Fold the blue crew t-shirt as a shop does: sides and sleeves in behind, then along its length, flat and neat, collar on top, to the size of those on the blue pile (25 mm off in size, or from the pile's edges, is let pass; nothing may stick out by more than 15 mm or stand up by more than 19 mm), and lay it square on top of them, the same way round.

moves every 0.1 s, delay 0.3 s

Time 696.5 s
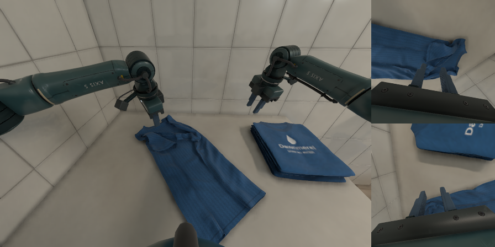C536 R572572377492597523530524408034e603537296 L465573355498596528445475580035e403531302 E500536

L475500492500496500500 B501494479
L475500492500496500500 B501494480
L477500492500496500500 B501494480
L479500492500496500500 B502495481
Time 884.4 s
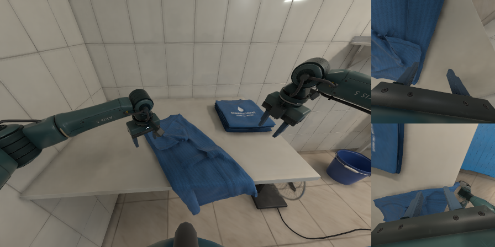C536 R575578346497598517550516415050e621536278 L455599356485597521421500439070e403553301 E500536

B531506489
B519504493
B507501497
B501500500
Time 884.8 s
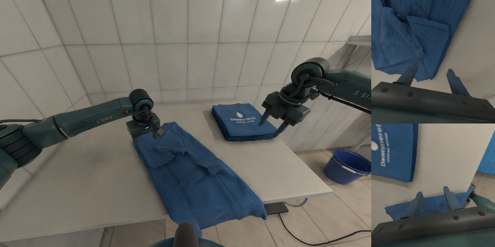C536 R575578346497599517550516415050e621536278 L455599356485597521421500439070e403553301 E500536

B500500500
B502501499
B504501499
B505501499
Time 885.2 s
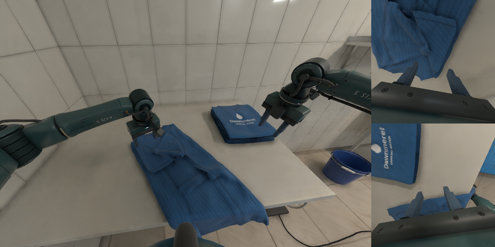C536 R575578347496598517550516415050e620536278 L455599356485597521421500439070e403553301 E500536

B506501498
B507501497
B508502497
B508502497
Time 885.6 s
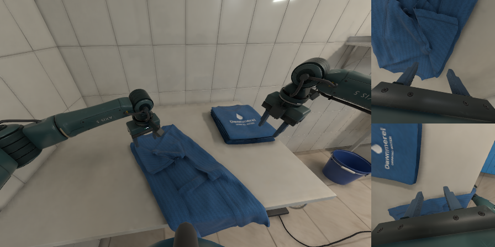C536 R575578347497598517550516415050e621536278 L455599356485597521421500439070e403553301 E500536

B508502497
B509502497
B510502497
B510502497
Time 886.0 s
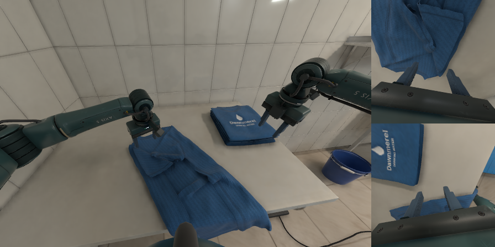C536 R575578346497598517550516415050e621536278 L455599356485597521421500439070e403553301 E500536

B510502496
B510502496
B510502496
B510502497
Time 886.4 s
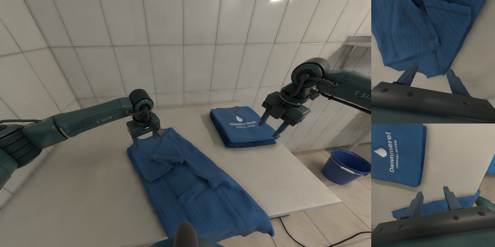C536 R575578346497598517550516415050e621536278 L455599356485597521421500439070e403553301 E500536

B510502497
B510502496
B510502496
B509502497
